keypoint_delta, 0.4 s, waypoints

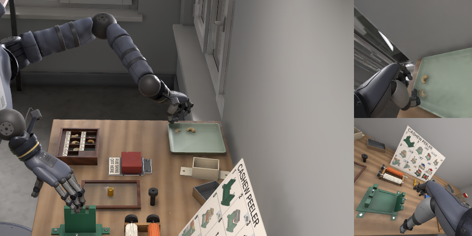R -233 906 1131, 0 100 0, 97 0 -23, 96, tips 15 -12 123, 21 106 124, 4 106 125, -13 107 122, -28 104 102. L 77 1065 1802, 14 98 13, -73 19 -66, 15, tips 17 -26 107, 17 -68 108, 7 -43 74, -10 -40 66, -22 -39 60. Base. Camera 1121, 3 51 86, 100 -6 0

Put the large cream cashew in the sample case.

R499500500 L531510513500502496507499502t500500500i500500500m500500500r500499499l500500500 B500500500
